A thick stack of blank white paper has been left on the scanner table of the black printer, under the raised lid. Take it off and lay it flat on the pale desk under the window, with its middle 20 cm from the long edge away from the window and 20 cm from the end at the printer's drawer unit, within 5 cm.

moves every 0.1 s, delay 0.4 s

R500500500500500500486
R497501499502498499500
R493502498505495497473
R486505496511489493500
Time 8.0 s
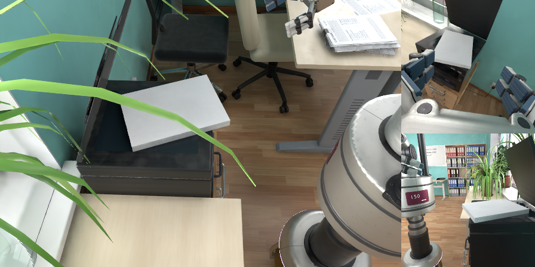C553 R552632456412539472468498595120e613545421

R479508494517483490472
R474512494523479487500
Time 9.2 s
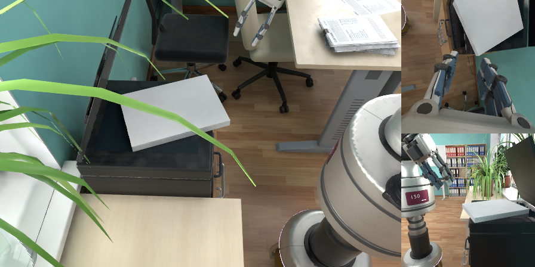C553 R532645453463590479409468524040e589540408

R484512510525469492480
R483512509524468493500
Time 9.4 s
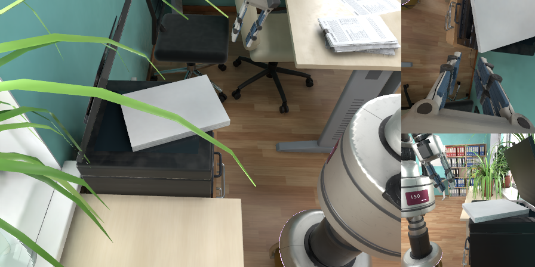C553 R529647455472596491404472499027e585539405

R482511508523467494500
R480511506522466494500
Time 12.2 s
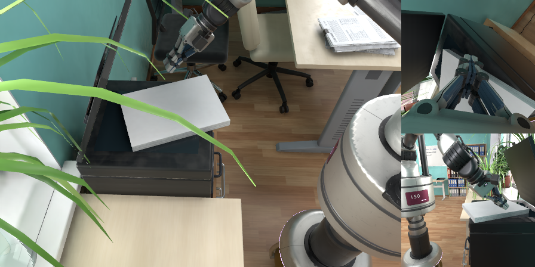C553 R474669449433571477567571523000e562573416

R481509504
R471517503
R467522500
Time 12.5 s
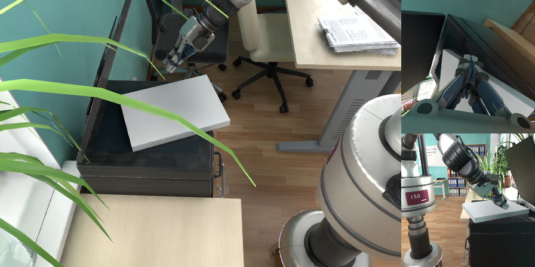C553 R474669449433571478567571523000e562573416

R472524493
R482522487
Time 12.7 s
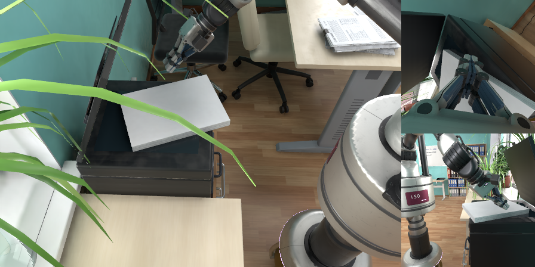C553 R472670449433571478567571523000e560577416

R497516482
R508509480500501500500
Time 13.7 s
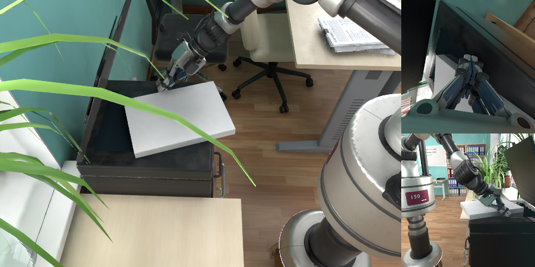C553 R472682434431570483568571518000e556574410

R508500490
hold
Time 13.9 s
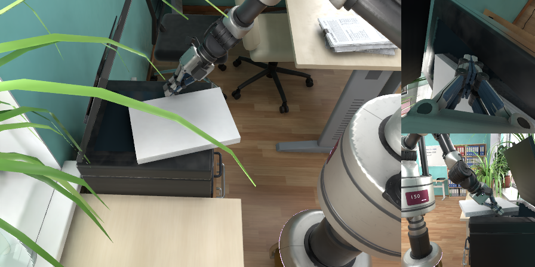C553 R478682429431570485569571515000e557569408

R501500499499499500500
hold
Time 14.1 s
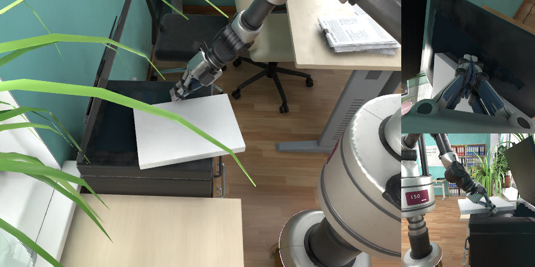C553 R481682425431571486569571515000e558566407

hold
R501494501
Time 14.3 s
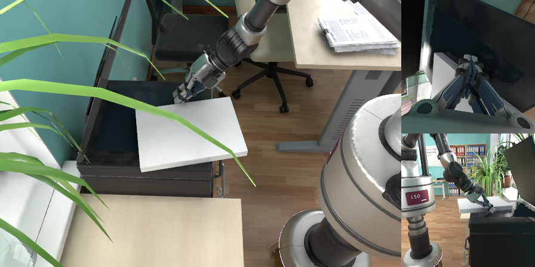C553 R482682424431571486569570515000e558565407

R503486502500500501510
R513474501500500504507
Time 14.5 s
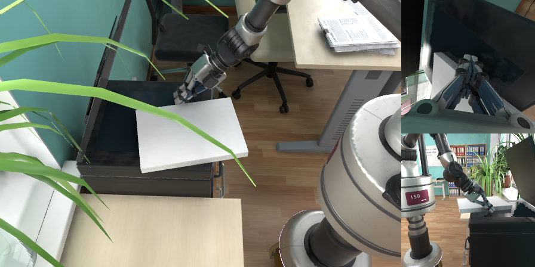C553 R482682424431571486569571515000e558565407

R525468499499500506517
R540469496498501509500
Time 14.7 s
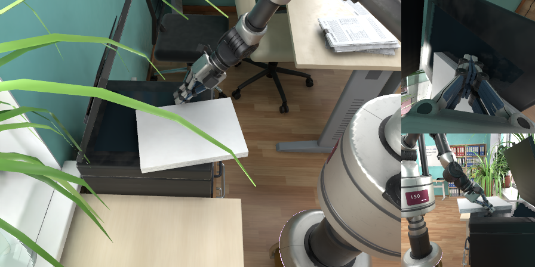C553 R482682424431571485569571515000e558565407

R550475492497501512525
R556484488497500514500
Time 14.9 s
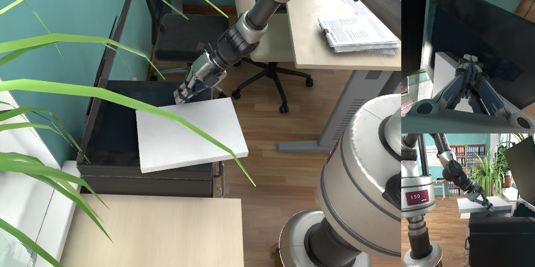C553 R484677425429569485568572515006e561561407

R558492486497500516526
R558501484496500518500
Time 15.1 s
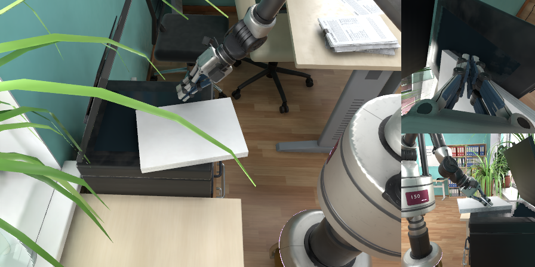C553 R489672424427567485565575514006e566555407

R557509482496500519520
R552518479495500521500
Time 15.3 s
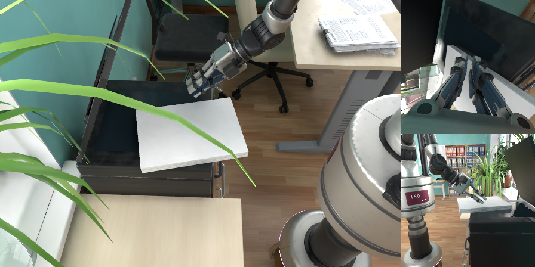C553 R500667422421560485558580512019e573552410

R546525476495500522510
R538533473495500522500
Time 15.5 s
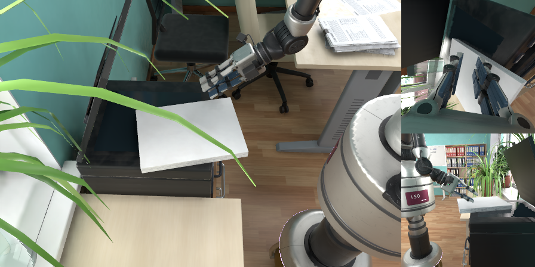C553 R515666418413547484546588510041e578555417

R530538473495500522500
R520535477496500518500
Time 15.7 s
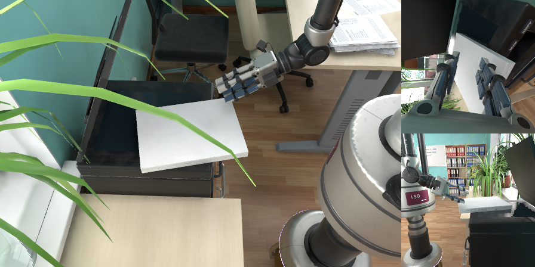C553 R523668416409538483537593508049e584565427

R511526484497500512500
R504514491499500506500
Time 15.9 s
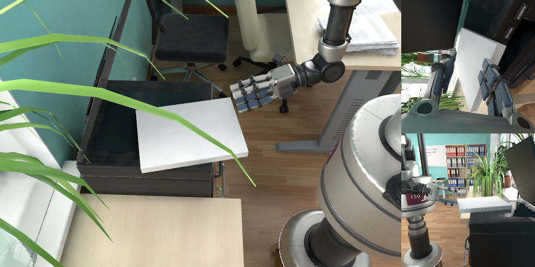C553 R532673411404523482523597505056e590582436

hold
hold
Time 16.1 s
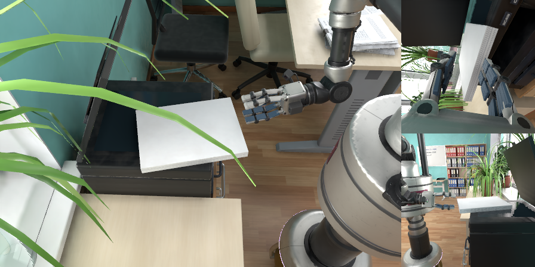C553 R538683404402505482505600501056e594601440

R500500500
hold
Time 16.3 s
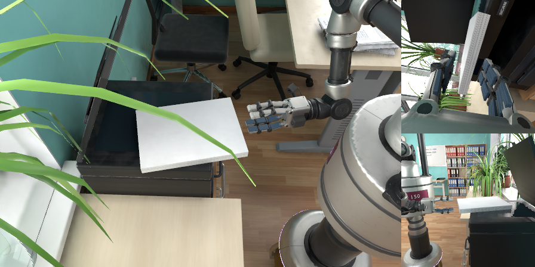C553 R539686402402500482500600500056e595609441

R496500499
R488500498
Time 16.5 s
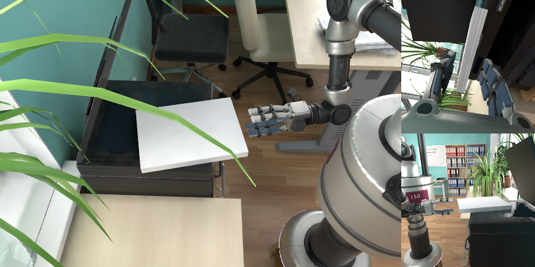C553 R539686402402499482499600500056e595609441

R476500496500500500497
R464500493
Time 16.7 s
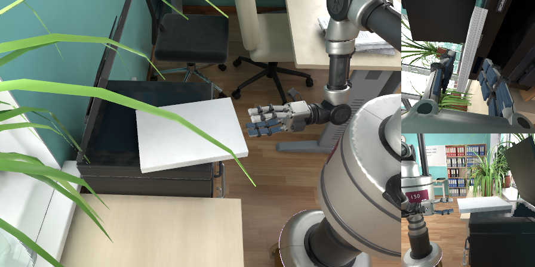C553 R539686402402500482500600500056e595609441

R460500492500501500487
R461500493
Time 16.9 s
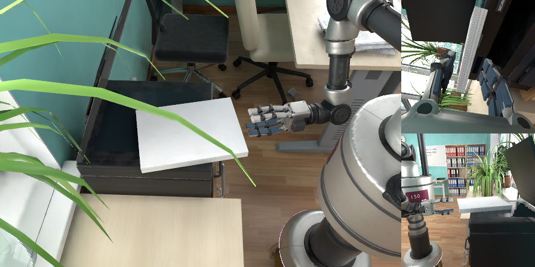C553 R538686402402500482500600500056e592609440

R470500495500501500487
R479500496500500500500
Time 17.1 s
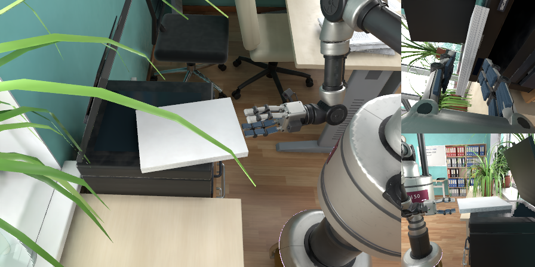C553 R533686401402500481500600500054e583609436

R489500498
R495500499
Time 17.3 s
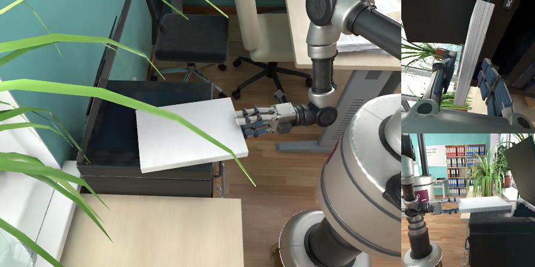C553 R524686399402500482500600500046e573608431

R499500500
hold
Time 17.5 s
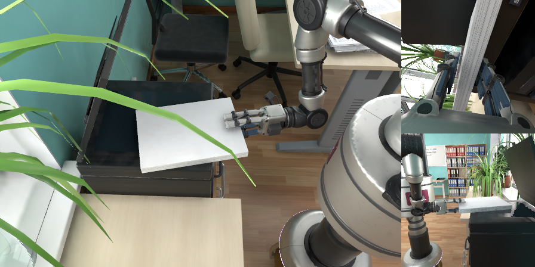C553 R518686398402500482500600500037e568607428

R500500500500500500464
hold
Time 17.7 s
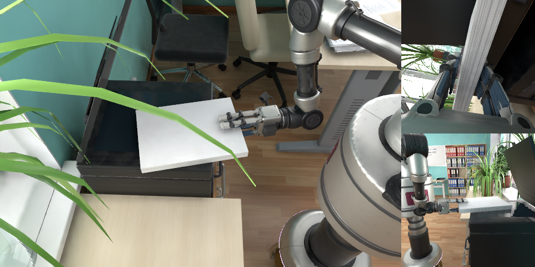C553 R517686398402500482500600500036e567607427

R500500500
hold
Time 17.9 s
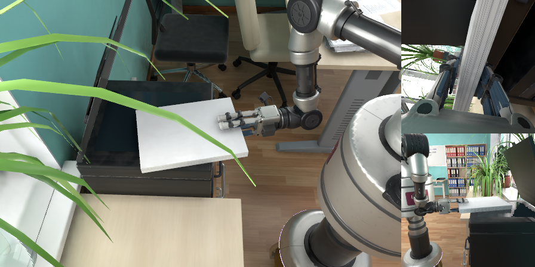C553 R516686398402500482500600500036e567607427

hold
hold
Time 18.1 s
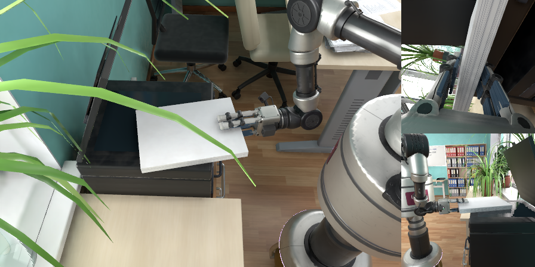C553 R516686398402500482500600500032e567607427

hold
hold
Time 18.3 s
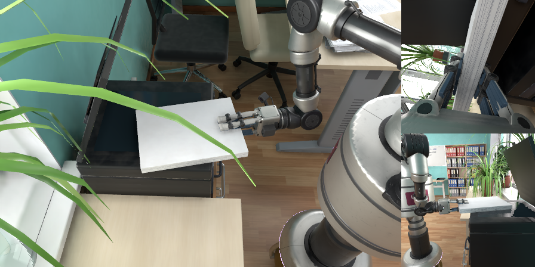C553 R516686398402500482500600500025e567607427

R500495500500500497500
R499488500501500494500
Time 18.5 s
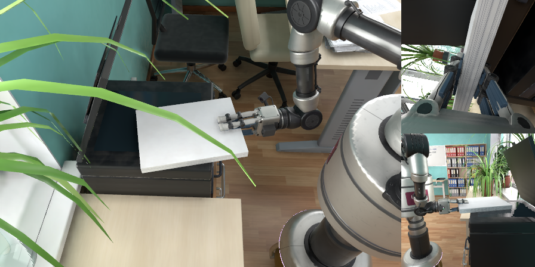C553 R516686398402500482500600500025e567607427

R497476500502500490500
R494466500502500487500
R491459499503500484500
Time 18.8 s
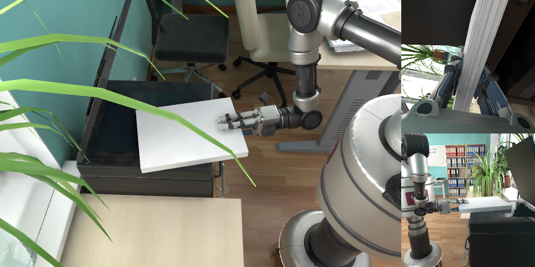C553 R516686398402501482501600500025e567606427

R488456498503500483500
R485455497503500482500
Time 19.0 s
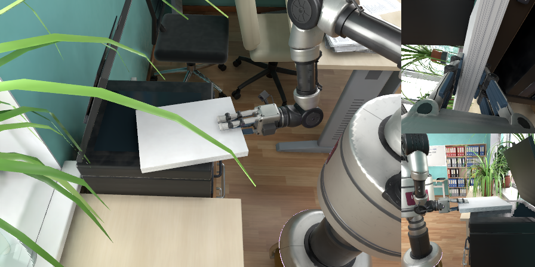C553 R516682398402508482508600502025e566597426

R483456496503500482500
R482455496503500483500
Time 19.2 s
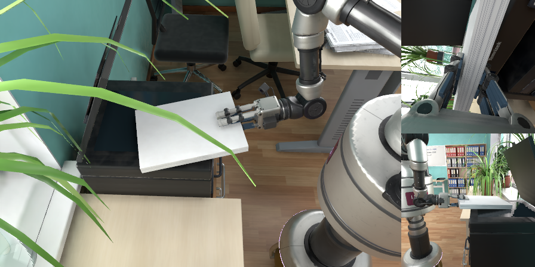C553 R515674398404521483520598504025e566581422

R482454496502500485500
R484452497502500489500
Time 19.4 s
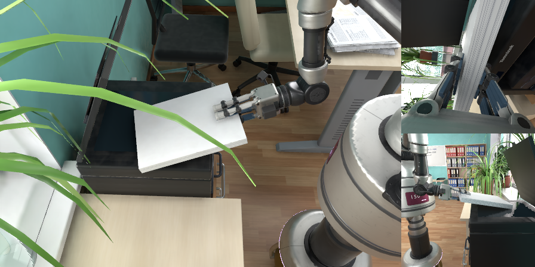C553 R512665397408535483534594506025e567561413

R487454499501500492500
R491462500501501497500
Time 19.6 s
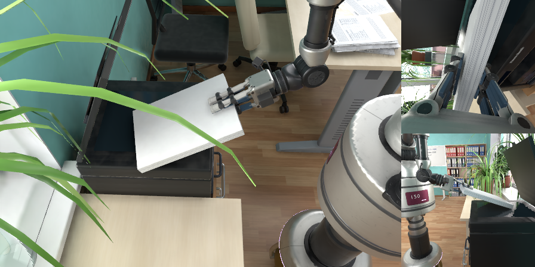C553 R509659397412544484544590508025e571545400

R494471500500501503500
R499484499
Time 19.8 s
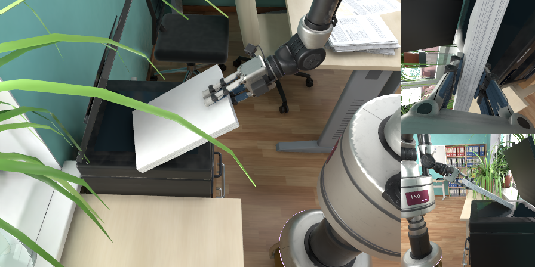C553 R505650396418555485554584510025e577534389

hold
R500495501
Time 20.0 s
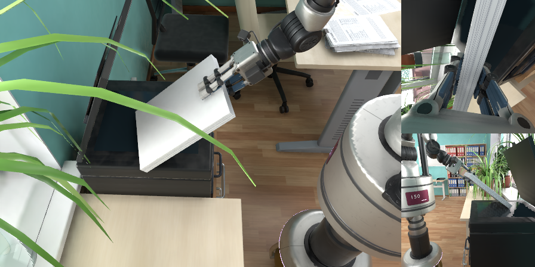C553 R503643396424563485562577511025e583528382

hold
hold
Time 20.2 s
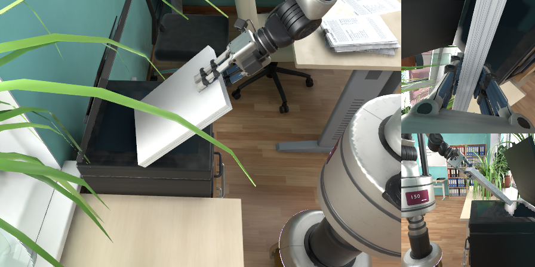C553 R502639395424563486562578511025e585526380

R500496491
R498495480
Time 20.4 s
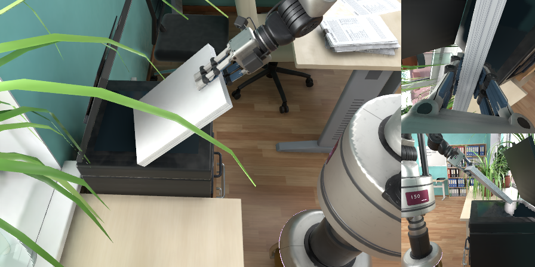C553 R502638396423563486562578511025e585526380

R495494460499499505500
R493494446499498505500
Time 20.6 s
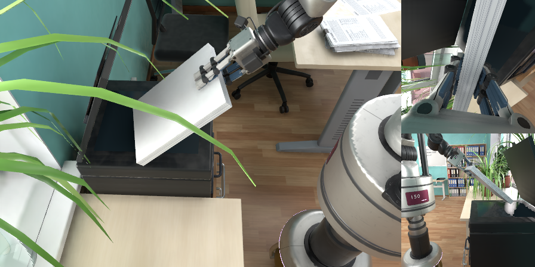C553 R502638395423563486562578511025e585526380

R492496437499498505500
R492499435499499505500
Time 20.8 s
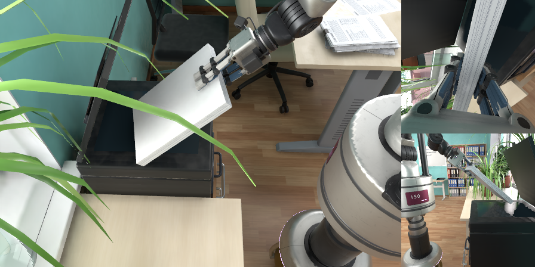C553 R502638394423563487562578511025e584526378

R491503434498500505500
R490509435498501505500
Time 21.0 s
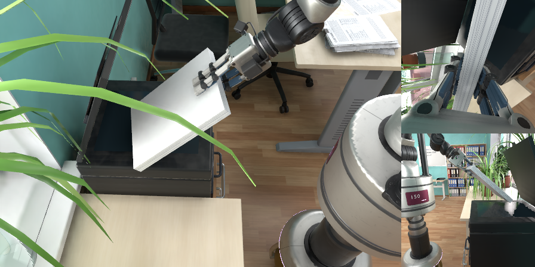C553 R500637385422562488561579511025e584525373

R490516437498502504500
R490521440498503504500
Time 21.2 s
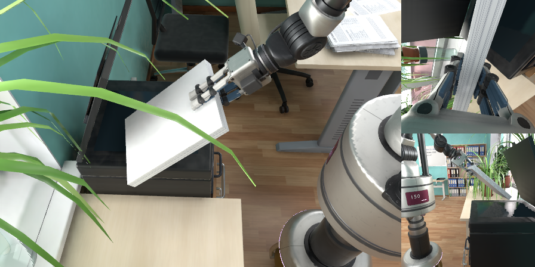C553 R499637372422561488560579512025e582524366

R491528442498503503500
R491534446498504503500
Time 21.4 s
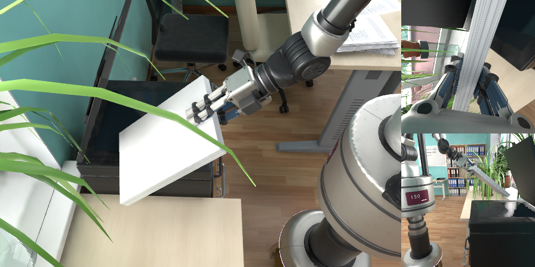C553 R496639358421560490559580511025e578525359

R492542453498506502500
R492547459498506501500
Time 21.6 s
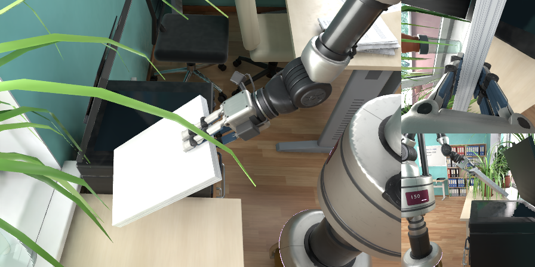C553 R494643346420560492559580509025e573529350

R494551468498505501500
R496552476498505502500
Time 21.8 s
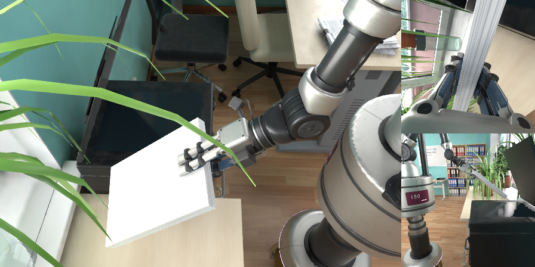C553 R492652332420560496560580506025e566535341

R498545486
R500536493498502502500
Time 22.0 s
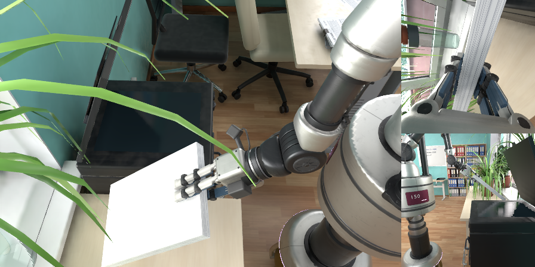C553 R490662323421561500561579503025e560543331

R503524498498500502500
R504517502498500501510
